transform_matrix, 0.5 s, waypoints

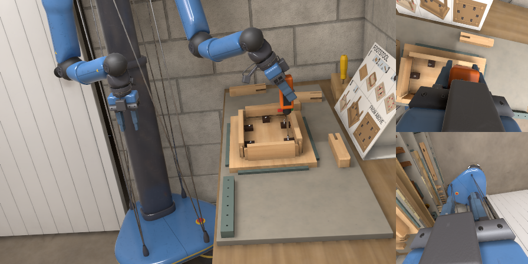R 304 -135 167, 1 0 -100, -50 -87 0, 40. L 561 353 223, 25 43 -86, 87 -50 0, 46. Base. Camera 1602 -407 753, -83 33 -44, 43 89 -13
right matrix: 0.867 -0.499 0.006 0.304 -0.499 -0.867 0.001 -0.135 0.005 -0.004 -1.000 0.167; gripper: 0.040
left matrix: 0.429 0.867 0.254 0.561 0.750 -0.498 0.434 0.353 0.503 0.004 -0.864 0.223; gripper: 0.046
base: 0.000 0.000 0.000

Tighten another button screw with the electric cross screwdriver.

right matrix: 0.867 -0.499 0.005 0.306 -0.499 -0.867 0.000 -0.134 0.004 -0.003 -1.000 0.167
left matrix: 0.435 0.863 0.258 0.561 0.747 -0.506 0.431 0.354 0.503 0.005 -0.864 0.214; gripper: 0.036
base: -0.001 0.000 0.000
